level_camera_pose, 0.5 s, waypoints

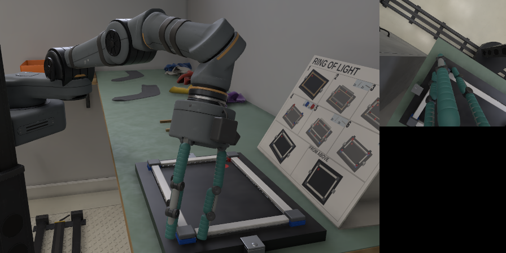R -11 331 520, -19 93 -33, -98 -19 2, 53. Base. Camera 381, 0 30 95, 100 0 0
R497583380481593467402481502053 B500500500

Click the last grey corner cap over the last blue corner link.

R496569382480592467402480503080 B500499500
